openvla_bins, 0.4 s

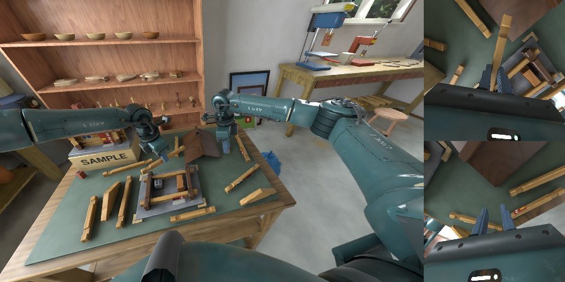R 63 27 595, 12 78 62, 25 -63 74, 27. L -191 67 565, 12 68 73, 72 45 -53, 14. Base. Camera 499, 0 -77 -64

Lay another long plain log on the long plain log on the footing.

145 116 142 131 166 169 63 135 138 116 129 158 154 21 128 128 128
